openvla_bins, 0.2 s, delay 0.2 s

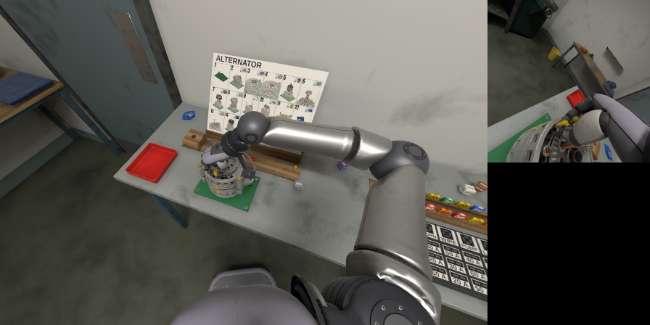R -82 30 516, -3 58 82, -100 -8 2, 1, tips 13 30 104, 13 49 105, 5 38 52, -9 36 48. Base. Head -6 54. Camera 614, 0 -58 -81

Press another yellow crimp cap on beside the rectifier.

128 127 128 128 128 128 10 128 125 129 128 132 129 128 128 128 128 128 128 128 128 128 128 128
